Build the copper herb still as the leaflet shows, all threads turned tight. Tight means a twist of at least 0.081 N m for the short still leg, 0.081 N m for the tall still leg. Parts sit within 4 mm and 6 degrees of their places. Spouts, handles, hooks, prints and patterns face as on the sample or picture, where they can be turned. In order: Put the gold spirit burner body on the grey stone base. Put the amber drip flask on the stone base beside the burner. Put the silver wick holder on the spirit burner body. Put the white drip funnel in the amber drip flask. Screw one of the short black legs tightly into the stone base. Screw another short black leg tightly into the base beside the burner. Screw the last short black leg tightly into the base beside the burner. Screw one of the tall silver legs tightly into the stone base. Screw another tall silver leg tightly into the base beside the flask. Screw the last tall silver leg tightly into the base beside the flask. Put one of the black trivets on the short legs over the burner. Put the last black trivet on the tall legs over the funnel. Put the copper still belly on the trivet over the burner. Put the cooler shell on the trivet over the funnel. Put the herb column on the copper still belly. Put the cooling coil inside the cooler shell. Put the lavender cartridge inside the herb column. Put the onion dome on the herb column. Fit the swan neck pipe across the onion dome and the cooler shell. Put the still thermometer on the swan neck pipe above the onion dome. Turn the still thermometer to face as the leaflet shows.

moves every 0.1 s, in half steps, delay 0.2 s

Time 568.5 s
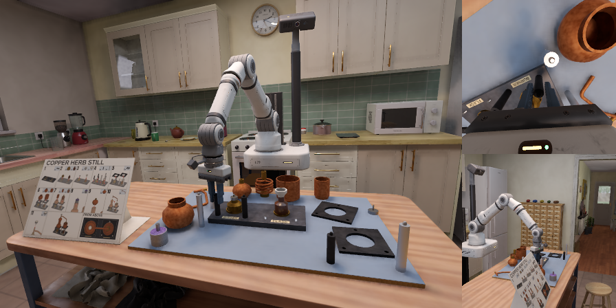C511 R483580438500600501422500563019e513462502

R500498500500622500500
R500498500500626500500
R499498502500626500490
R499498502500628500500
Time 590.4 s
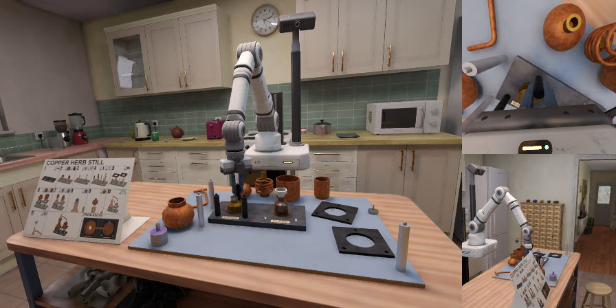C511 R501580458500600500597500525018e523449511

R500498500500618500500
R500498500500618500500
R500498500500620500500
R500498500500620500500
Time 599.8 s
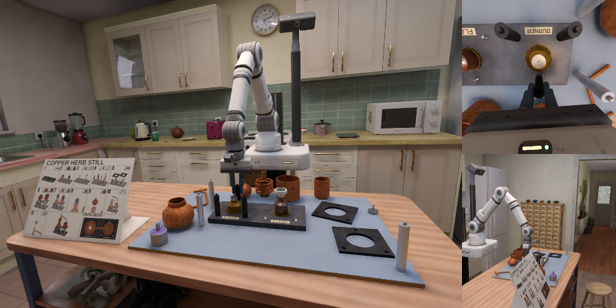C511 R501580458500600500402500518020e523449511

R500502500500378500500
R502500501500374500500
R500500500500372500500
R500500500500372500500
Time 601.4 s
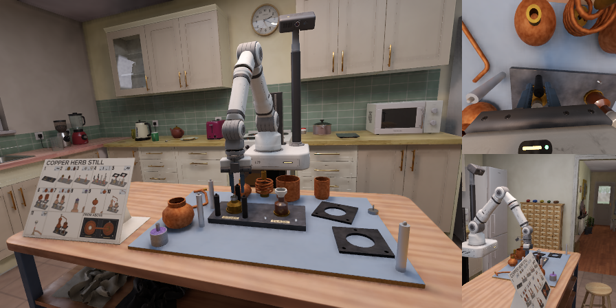C511 R501580458500600500600500499025e523449512

R500500500500374500500
R500500500499372502500
R499498502499372502500
R500498503500374500500
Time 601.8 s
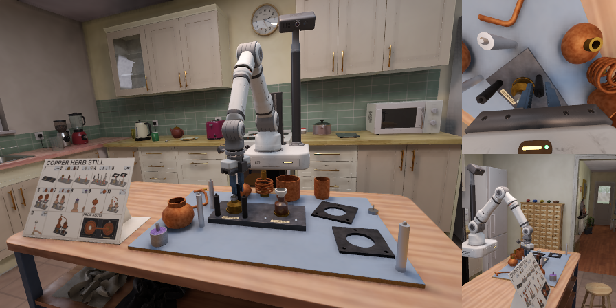C511 R501580458500600501563499578025e523449511

R500498500500374500500
R500500500500374500500
R500500500500374500500
R500500500500382500500
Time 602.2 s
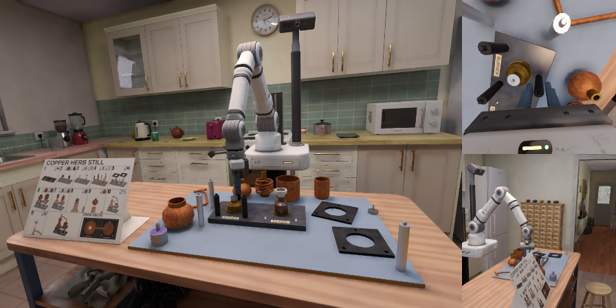C511 R501580458500600501478499598025e523449512

R500500500500422500500
R500500500500468500500
hold
hold
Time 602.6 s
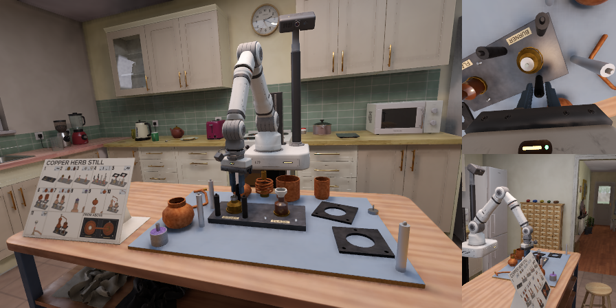C511 R501580458500600501416499555025e523449511

hold
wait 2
R500502500
hold
hold
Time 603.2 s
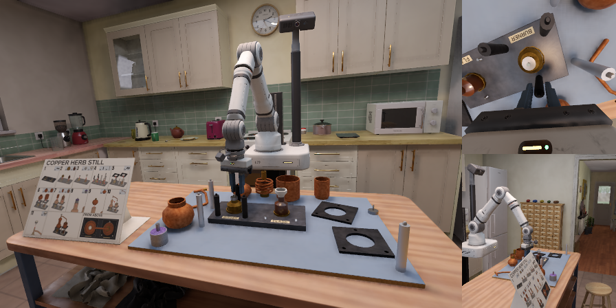C511 R501580458500600501415499553025e523449511

hold
R500500503500510500486
R500500500500526500500
R500500500500564500500
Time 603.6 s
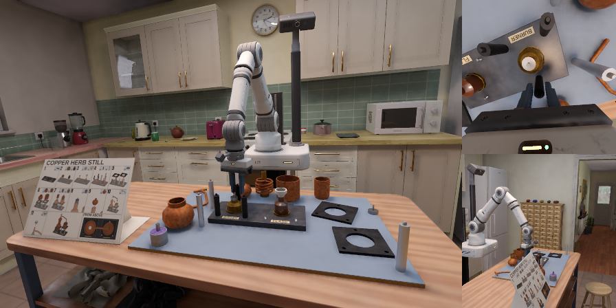C511 R501580458500600501415499553025e523449511

R500500500500602500500
R500500500500622500500
R500500500500626500500
R500500500500626500490
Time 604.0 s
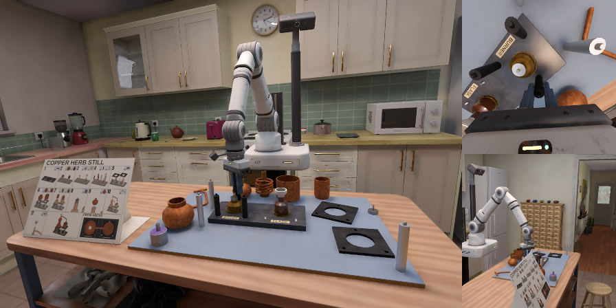C511 R501580458500600501444499583018e523449511

R500500500500626500500
R500500500500628500500
R500500500500628500500
R500498500500626500500
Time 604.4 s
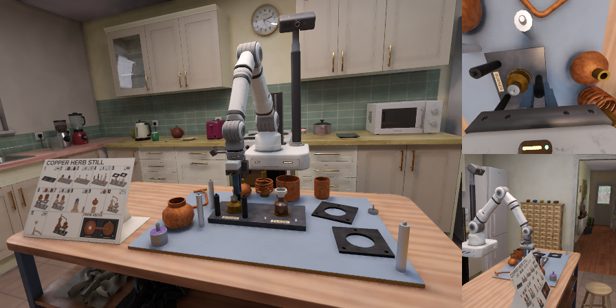C511 R501580458500600500540500592018e523449511

R500498500500626500500
R500498500500626500500
R500498500500628500500
R500498500500628500500
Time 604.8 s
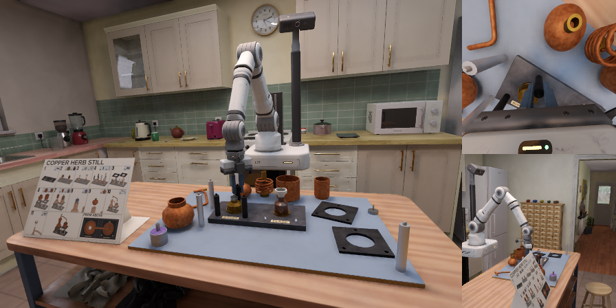C511 R501580458500600500597500525018e523449511

R500498500500628500500
R500498500500626500500
R500498500500626500500
R500498500500626500500
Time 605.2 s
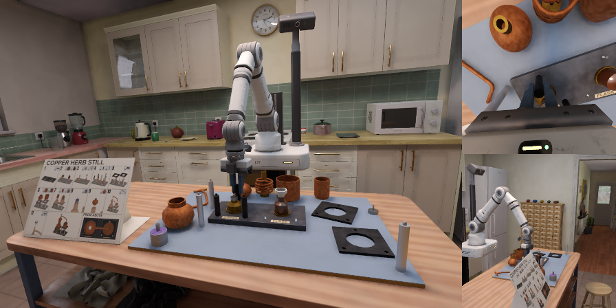C511 R501580458500600500580500440018e523449511

R500498500500628500500
R500498500500628500500
R500498500500626500500
R500498500500626500500
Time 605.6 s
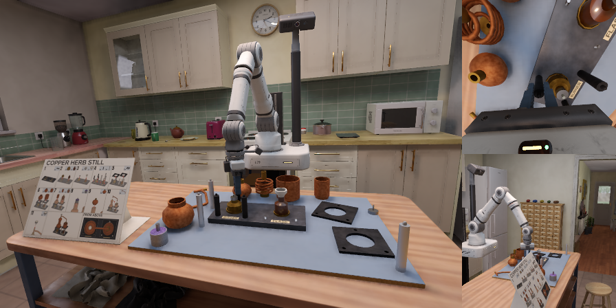C511 R501580458500600500514501401018e523449511

R500498500500628500500
R500498500500628500500
R500498500500626500500
R500498500500626500500
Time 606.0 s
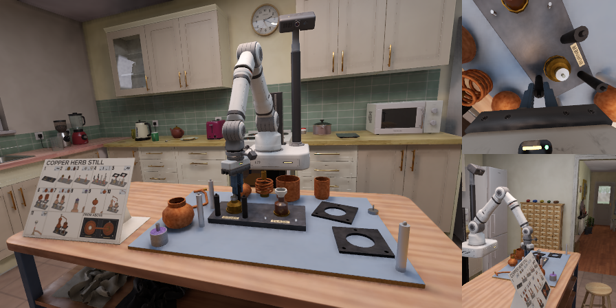C511 R501580458500600501431500427018e523449511

R500498500500618500500
R500498500500578500500
R500498500500532500500
hold
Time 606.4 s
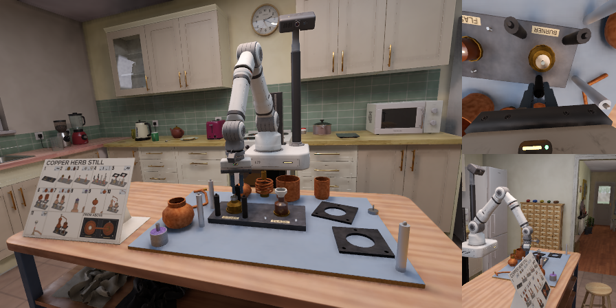C511 R501580458500600501401500514018e523449511

hold
R500498500500490500510
R500498500500474500507
R500498500500440500500
